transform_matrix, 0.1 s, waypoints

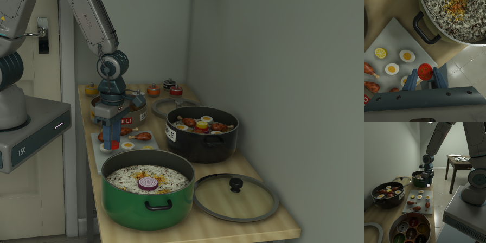R 401 24 91, 0 0 -100, -10 -99 0, 37. Base. Camera 886 -1059 668, -23 89 -39, 96 28 7
matrix: 0.995 -0.105 0.000 0.401 -0.105 -0.995 0.003 0.024 -0.001 -0.003 -1.000 0.091; gripper: 0.037
base: 0.000 0.000 0.000

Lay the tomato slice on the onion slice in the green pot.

matrix: 0.995 -0.102 -0.002 0.416 -0.102 -0.995 0.000 0.012 -0.002 0.000 -1.000 0.114; gripper: 0.035
